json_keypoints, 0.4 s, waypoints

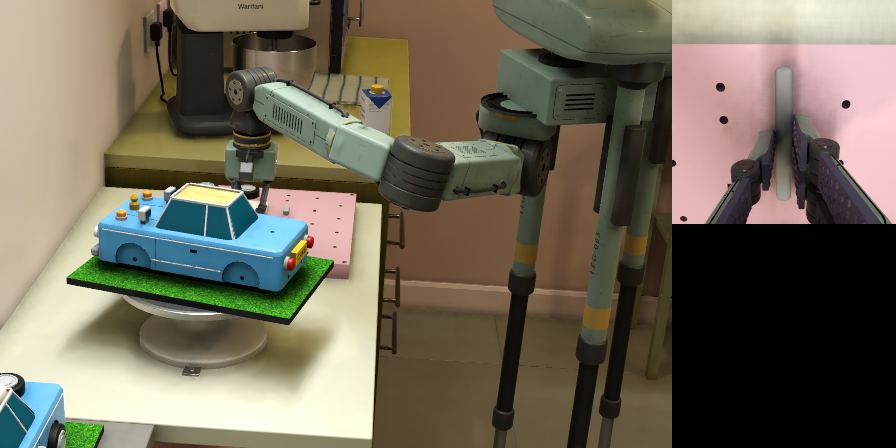R 673 -87 907, 0 0 -100, 94 -34 0, 14. Base. Camera 1088 1668 1662, -29 -88 -38, -96 29 5
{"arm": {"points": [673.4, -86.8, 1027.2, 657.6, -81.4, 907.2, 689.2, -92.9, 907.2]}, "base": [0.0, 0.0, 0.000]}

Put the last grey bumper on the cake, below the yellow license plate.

{"arm": {"points": [653.4, -68.6, 1075.8, 655.1, -71.6, 955.4, 673.7, -78.6, 957.5]}}
